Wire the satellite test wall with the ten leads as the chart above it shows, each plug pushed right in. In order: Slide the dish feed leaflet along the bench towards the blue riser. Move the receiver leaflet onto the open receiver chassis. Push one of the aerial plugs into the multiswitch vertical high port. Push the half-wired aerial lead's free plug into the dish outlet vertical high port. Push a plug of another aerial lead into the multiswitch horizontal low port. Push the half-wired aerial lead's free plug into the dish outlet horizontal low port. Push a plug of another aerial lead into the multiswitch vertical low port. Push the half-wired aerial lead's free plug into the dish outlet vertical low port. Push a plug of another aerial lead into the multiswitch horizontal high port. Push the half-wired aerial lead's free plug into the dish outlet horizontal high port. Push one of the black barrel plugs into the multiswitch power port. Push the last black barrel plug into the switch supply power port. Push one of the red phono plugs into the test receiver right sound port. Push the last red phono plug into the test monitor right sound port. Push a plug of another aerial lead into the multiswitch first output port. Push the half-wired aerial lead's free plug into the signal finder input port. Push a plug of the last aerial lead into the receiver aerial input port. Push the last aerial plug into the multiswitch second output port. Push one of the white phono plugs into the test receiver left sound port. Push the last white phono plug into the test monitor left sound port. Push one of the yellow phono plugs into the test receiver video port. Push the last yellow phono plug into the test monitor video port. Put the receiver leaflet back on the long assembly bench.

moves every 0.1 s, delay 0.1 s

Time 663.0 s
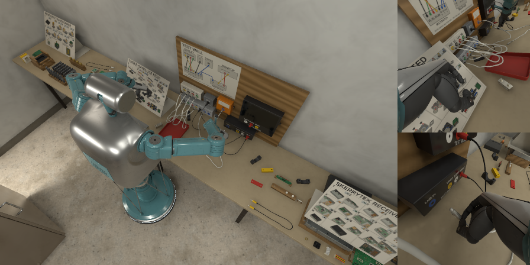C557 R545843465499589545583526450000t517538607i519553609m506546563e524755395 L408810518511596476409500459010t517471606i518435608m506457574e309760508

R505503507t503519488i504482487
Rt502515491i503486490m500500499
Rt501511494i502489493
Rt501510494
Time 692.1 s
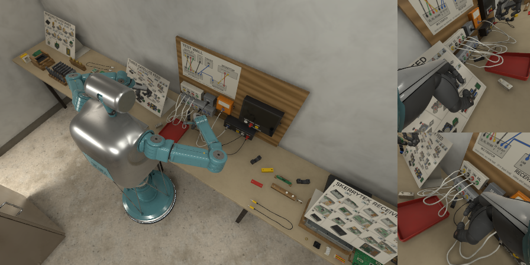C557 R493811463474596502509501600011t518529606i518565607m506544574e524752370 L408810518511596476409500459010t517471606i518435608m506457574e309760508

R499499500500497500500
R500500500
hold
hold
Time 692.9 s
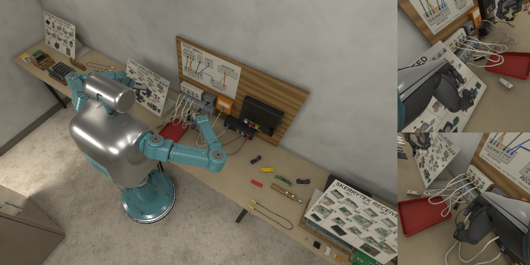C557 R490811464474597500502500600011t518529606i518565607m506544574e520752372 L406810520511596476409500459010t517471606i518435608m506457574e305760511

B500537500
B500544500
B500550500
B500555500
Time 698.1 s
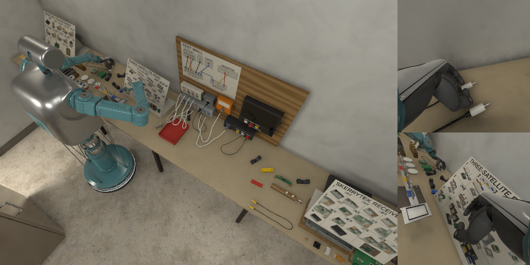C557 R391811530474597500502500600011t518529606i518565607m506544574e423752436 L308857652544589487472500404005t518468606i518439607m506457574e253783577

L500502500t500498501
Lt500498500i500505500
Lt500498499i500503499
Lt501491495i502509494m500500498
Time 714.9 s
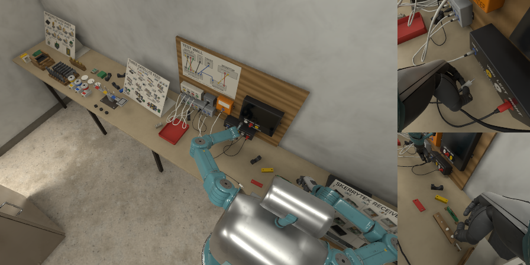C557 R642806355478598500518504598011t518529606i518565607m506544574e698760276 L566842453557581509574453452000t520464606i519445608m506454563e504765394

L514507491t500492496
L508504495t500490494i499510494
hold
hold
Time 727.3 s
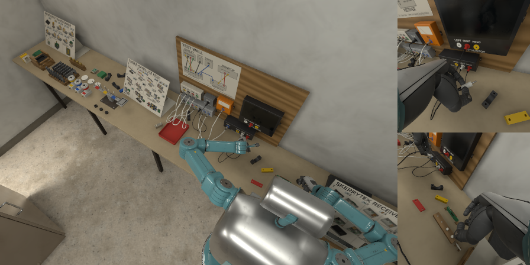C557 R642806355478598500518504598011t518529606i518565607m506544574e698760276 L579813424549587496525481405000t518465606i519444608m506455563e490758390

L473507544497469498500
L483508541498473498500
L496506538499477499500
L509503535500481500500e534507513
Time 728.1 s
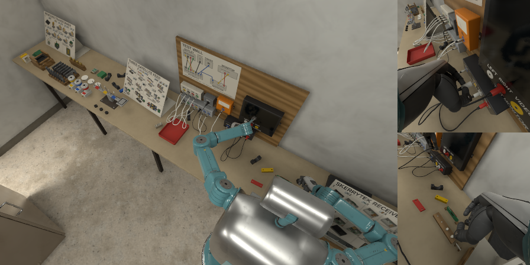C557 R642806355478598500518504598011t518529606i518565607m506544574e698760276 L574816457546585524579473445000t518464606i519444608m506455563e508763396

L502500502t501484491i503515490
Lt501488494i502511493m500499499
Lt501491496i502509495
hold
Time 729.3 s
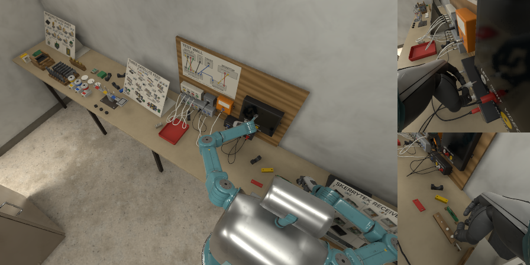C557 R642806355478598500518504598011t518529606i518565607m506544574e698760276 L576817462543585531584474453001t518465606i520444608m506454562e516765397

hold
hold
Lm500501501
L500499500
L502498500
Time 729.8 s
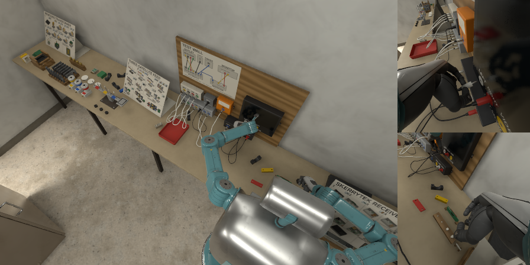C557 R642806355478598500518504598011t518529606i518565607m506544574e698760276 L577818463542585533586474456000t518465606i520444608m506455562e518766397

L503496501
L503497502
L503499503
L503500504
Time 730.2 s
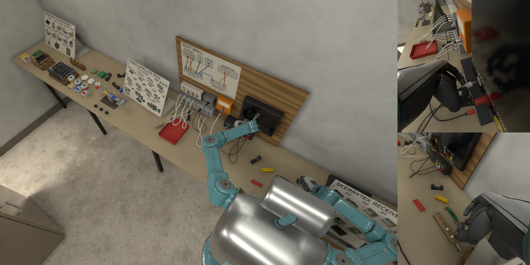C557 R642806355478598500518504598011t518529606i518565607m506544574e698760276 L578817464542585533586474456000t518465606i520444608m506455563e519765398

L503500505
L503497505499505501500
L502493506497509501500
L501494505498507500500t503488494i501511494
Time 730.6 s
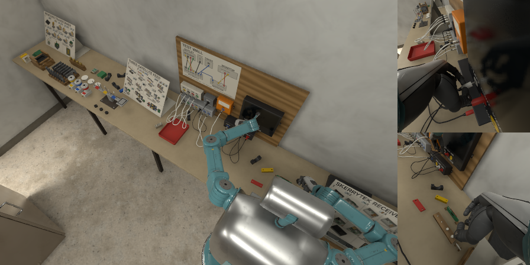C557 R642806355478598500518504598011t518529606i518565607m506544574e698760276 L579817466542586530584475452000t518465606i520444608m506455563e521765398

L502497503500503500500t503487492i501512492
Lt503485491i502514491
L502498501500501500500t503483490i502516489
Lt503481488i502518487
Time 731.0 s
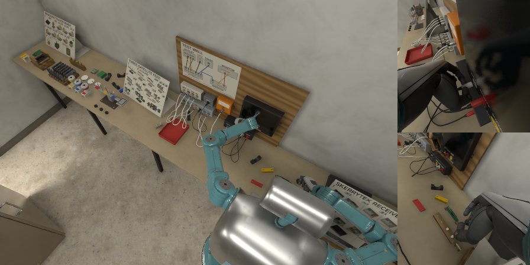C557 R642806355478598500518504598011t518529606i518565607m506544574e698760276 L579816466543586527582474449000t518465606i520444608m506455563e520764398

Lt504480488
hold
hold
hold
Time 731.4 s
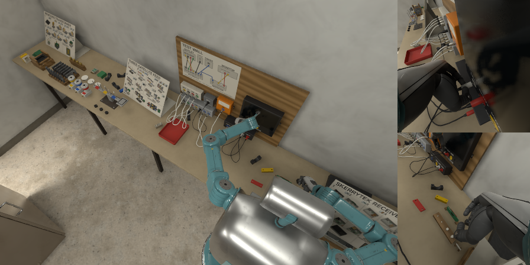C557 R642806355478598500518504598011t518529606i518565607m506544574e698760276 L579815466544586526582474449000t518464606i519444608m506455563e520764398

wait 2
L500500501
hold
L501500501
L502500502500499500500
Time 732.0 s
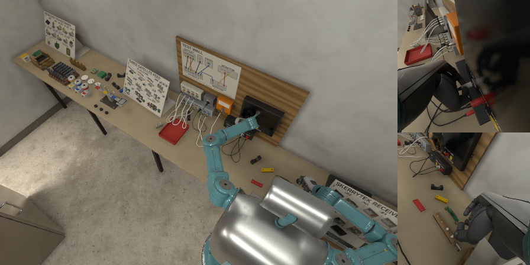C557 R642806355478598500518504598011t518529606i518565607m506544574e698760276 L579815466544586526582474449000t518464606i518444608m506455563e520764398

L503499503
L504499504
L505499505
L506498506
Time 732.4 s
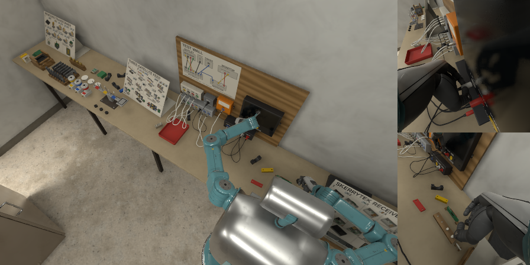C557 R642805355478598500518504598011t518529606i518565607m506544574e698760276 L580816467543586527582474449000t518464606i518444608m506455563e521764398

L506498506
L507498506
L507498506
L505497504
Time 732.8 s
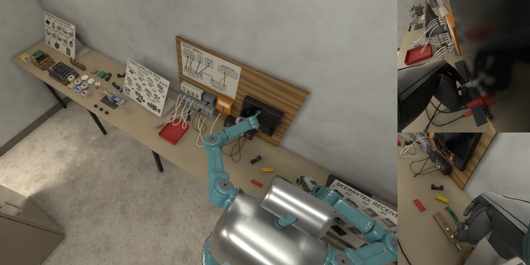C557 R642805355478598500518504598011t518529606i518565607m506544574e698760276 L580815468543586527583474450000t517464606i518444609m506455563e523764399

hold
L505498504
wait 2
R496508499501501503500 L504499503
R489518496502502505500 L503499501t503486492i503515491
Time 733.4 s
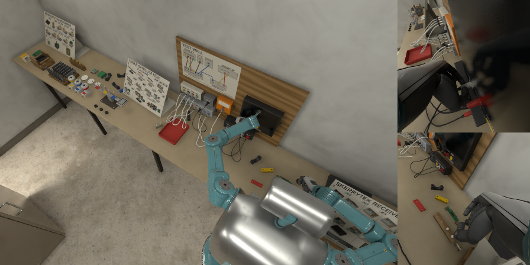C557 R642805354479598500518504598011t518529606i518565607m506544574e698760276 L581815468543586527583474450000t517464606i518444609m506455563e523764399

R480531492503504509500 L501499500t501495497i501506497
R474539489504505512500 L499499498t500501500i500499500
R475537489505505511500 L499500498t500501500
R481528492504504508500 L499500498t500502500i500498500
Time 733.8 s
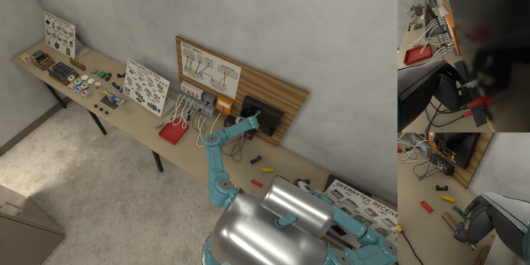C557 R633817352467594505522502597011t518529606i518565607m506544574e695770272 L580815468544586527582474449000t518464606i518443609m506455563e522764399

R489516496502502505500 L497498497t500503501i500498499
R496506498 L495496495t500506500i499493499m500501502
L491492490500501500500t500506501i499493499m500501506e484492501
R500500500 L486487484500502500500t500504500m500502507e475491499
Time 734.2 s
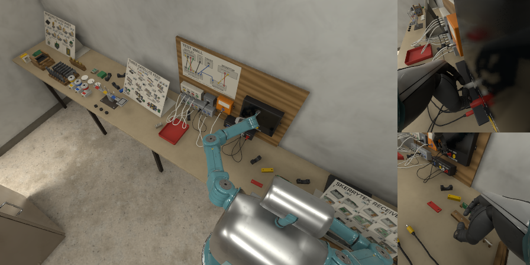C557 R628825350459591510526501597011t518529606i518565607m506544574e692777268 L579814466544586527582474449007t517469607i518437608m506456564e518762398

L479485475500505500500t500501500i500499500m500501507
L475487467499509500500m500500506
L476489463499513501500
L482491464500518502500
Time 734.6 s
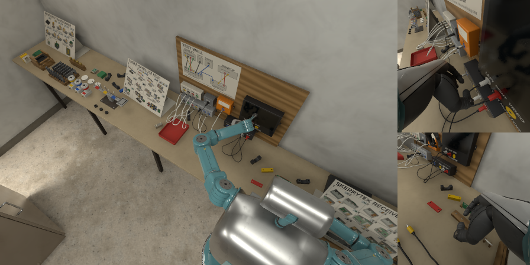C557 R628825350459591510526501597011t518529606i518565607m506544574e692777268 L571808456546586524578474443010t517471607i517435608m506457572e505760396

L496495471500524503500
L509499478500530504500m500500501
L517502481501535505500
L520503482502537505500
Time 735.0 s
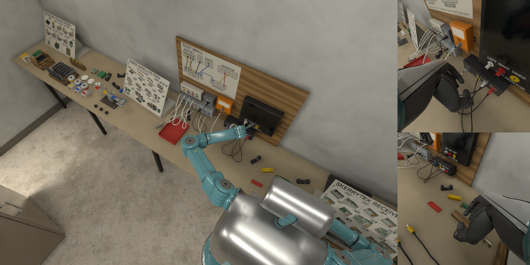C557 R628825350460591510526501597011t518529606i518565607m506544574e692777268 L570806441547588505550479416010t517471607i518435608m506457574e491756391

L520503480503537505500e495494499
L519503478504537504500
L517502475504537504500
L514503471504536503500
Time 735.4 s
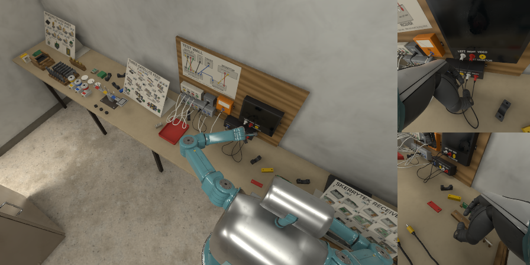C557 R628825350460591510526501597011t518529606i518565607m506544574e692777268 L577807433539591488506485401010t517471607i518435608m506457574e490755391

L513503468505536502500
L512503465506537501500
L510503463506537501500
L507503460505536501500
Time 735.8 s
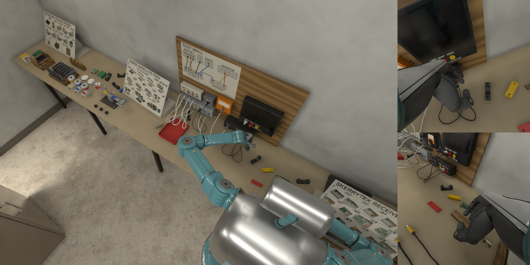C557 R628825350460591510526501597011t518529606i518565607m506544574e692777268 L583809417524594477448492415010t517471607i518435608m506457574e488754389

L506502459505535500500
L505502460505532498500
L503502468503525498500
L501502479502516499500
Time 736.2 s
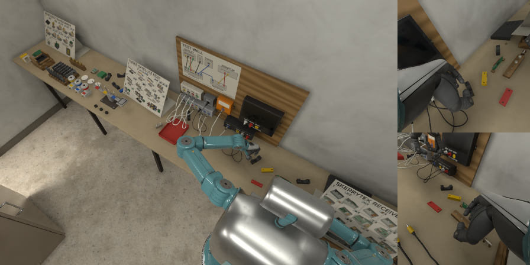C557 R628825350460591510526501597011t518529606i518565607m506544574e692777268 L585810402514596476417498445010t517471607i518435608m506457574e487754389

L500501490501508500500
hold
hold
hold
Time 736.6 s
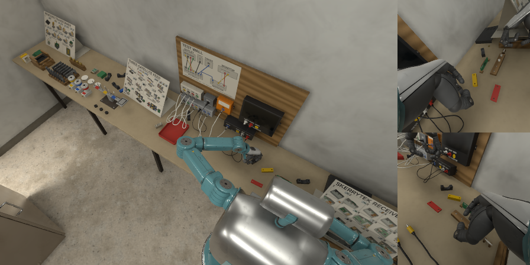C557 R628825350460591510526501597011t518529606i518565607m506544574e692777268 L585810396510597476409500459010t517471607i518435608m506457574e486754389

hold
hold
R499500500
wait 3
B499503500
B497512500
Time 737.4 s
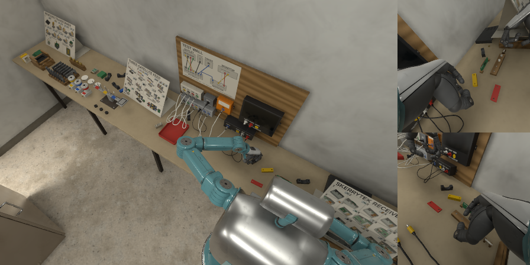C557 R627825350460591510526501597011t518529606i518565607m506544574e692777268 L585810396510596476409499458010t517471607i518435608m506457574e487754389

B495525500
B492538500
B489548500
B488554499
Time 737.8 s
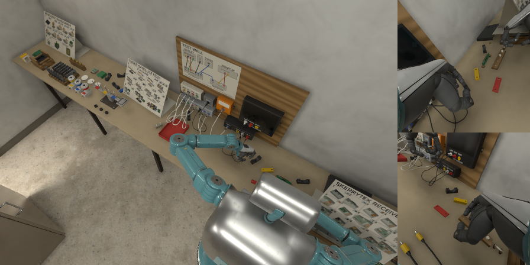C557 R615825355459591510526501597011t518529606i518565607m506544574e682777272 L573810401510597476409499458010t517471607i518435608m506457574e477754393

B488558499
B487558499
B487556500
B489551500
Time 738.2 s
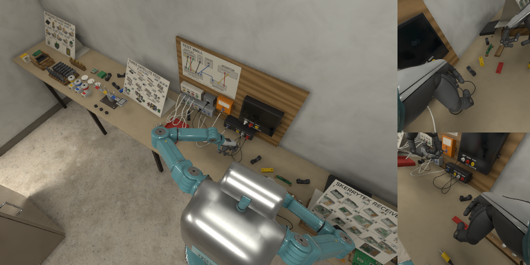C557 R588825366460591510526501597011t518529606i518565607m506544574e652777284 L545811412510596476409499458010t517471607i518435608m506457574e447754405

B491543500
B493532500
B495520500
hold
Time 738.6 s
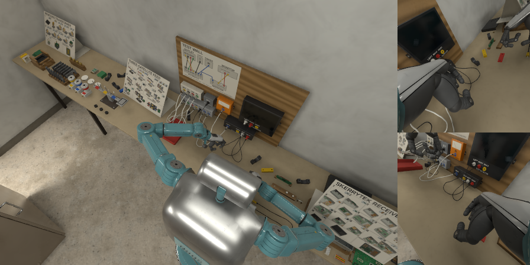C557 R574825371460591510526501597011t518529606i518565607m506544574e640777289 L531811418511596476409500458010t517471607i518435608m506457574e434754410

hold
hold
hold
hold
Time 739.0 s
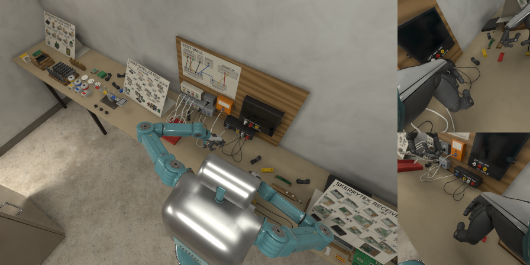C557 R574825371460591510526501597011t518529606i518565607m506544574e638777290 L531810418510596476409499458010t517471607i518435608m506457574e433754411

hold
hold
R505503492500502500500
R511508481500504501500
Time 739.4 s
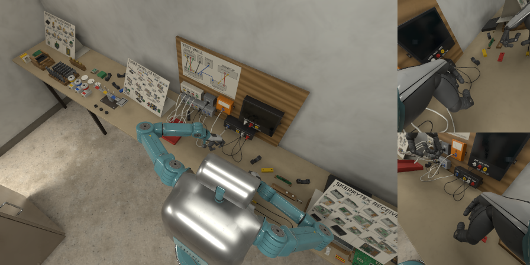C557 R574825370460591510527501596011t518529606i518565607m506544574e638777288 L531810418510596476409499458010t517471607i518435608m506457574e433754411

R520514467501507501500
R528519455501509501500
R532522448501511501500
R532523446501511502500
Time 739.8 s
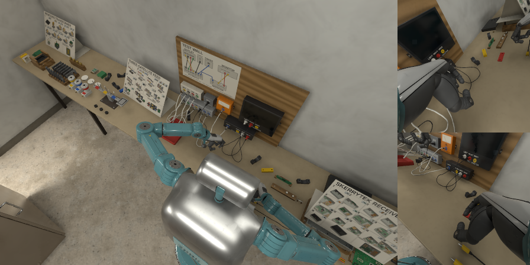C557 R585833353460590517539500592011t518529606i518565607m506544574e639773265 L531810418510596476409499459010t517471607i518435608m506457574e432754411

R528524452501510502500
R523525461501508501500
R514522476500505500500e497492485
R507517488500503500500
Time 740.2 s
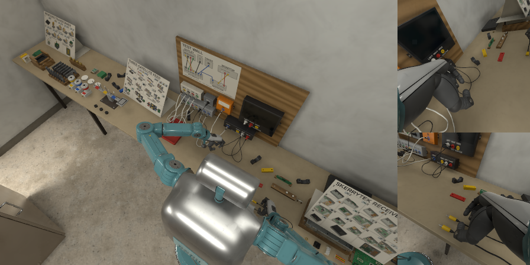C557 R595842337461589523549500587011t518529606i518565607m506544574e637767251 L531810418511596476409499458010t517471607i518435608m506457574e432754411

R503509497
hold
R500500500
hold
R499501500
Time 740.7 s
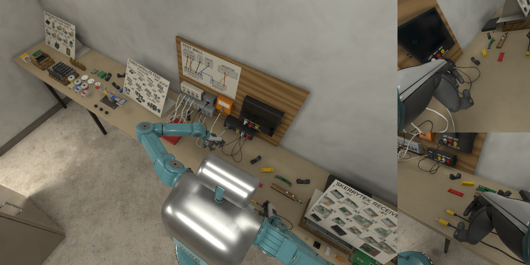C557 R596845335461589523551500586011t518529606i518565607m506544574e636767250 L531810418510596476409499458010t517471607i518435608m506457574e432754411

R495504502
R490508505
R483513509
R480517511499501500500
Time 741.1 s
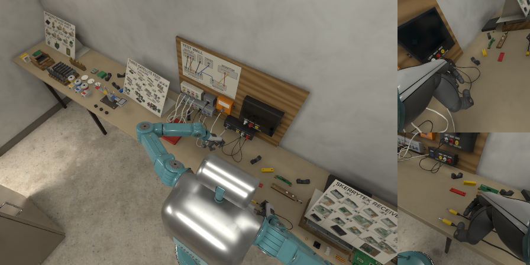C557 R593848337461589523551500586011t518529606i518565607m506544574e636769251 L531810418510596476409499458010t517471607i518435608m506457574e432754411

R483518508
R489517504
R493513499
R495509496t500502500i500498500
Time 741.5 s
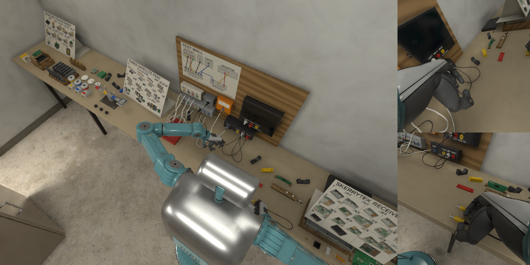C557 R586855339461589523552500586011t518529606i518565607m506544574e631780255 L531810418510596476409499458010t517471607i518435608m506457574e432754411

R496506495t500504500i500496501
R497504495t500504500i501495501
Rt500503500i501495500
R499502498t500502500i501495500
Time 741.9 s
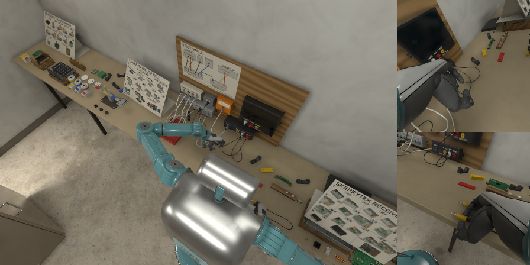C557 R585857338461589523552500586006t518532607i518562608m506544574e630781254 L531810418510596476409499458010t517471607i518435608m506457574e432754411

R500502499t500502500i500495500
Rt500502500i500495500
Rt500503500i499500500
Rt500505497i501494497m501500499
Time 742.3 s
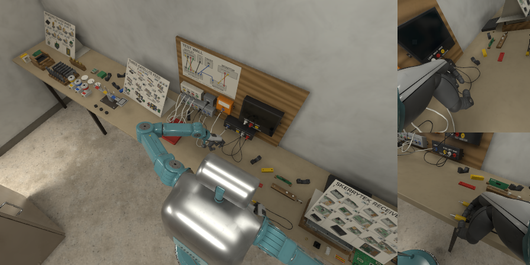C557 R584857338461589523552500586002t518534607i518557608m506544574e630781254 L531810418510596476409499458010t517471607i518435608m506457574e432754411

Rt501512493i502488492m501500497
Rt502517489i504482488
Rm500500497
Rt502518490i501482489m500500497
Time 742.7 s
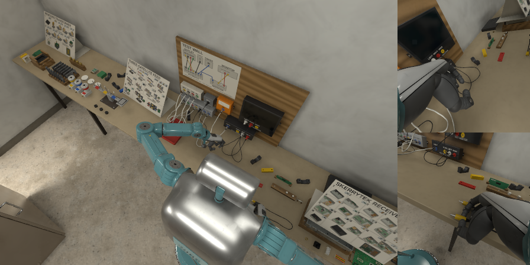C557 R584857337461589523552500586000t518536605i520556607m507544571e630781254 L531810418510596476409499458010t517471607i518435608m506457574e432754411

Rm500500497
Rm500500497
R500500500
R500498500m500500497
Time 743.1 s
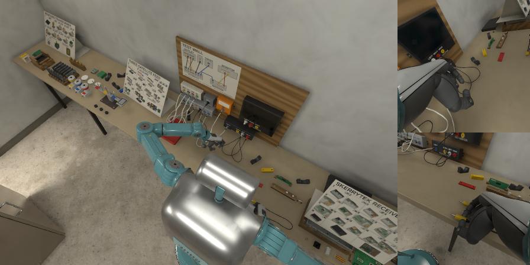C557 R584857337461589523552500586000t518536606i519556608m507544567e630781254 L531810418510596476409499458010t517471607i518435608m506457574e432754411

R500492500
R500485501501499501500t502514492i503486491m500500497
R501476504502494503500t501510494i502489493m500500497
R502468508503487506500t501507496i502492495m500501498e518472503
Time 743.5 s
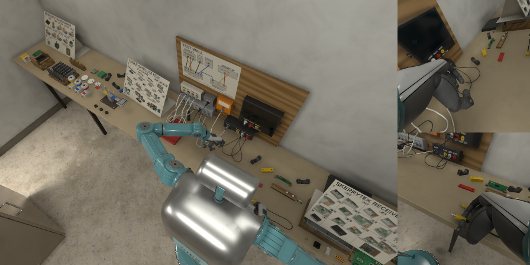C557 R584853338460589523550500586000t518536606i519556608m507544564e631779253 L531810418510596476409499458010t517471607i518435608m506457574e432754411

R503467510504484508500e519469506
R502470510503484509500t501509495i502491495
R501473509503484509500t501511494i501489494m500501500
R501474510502485509500t502514492i502487492
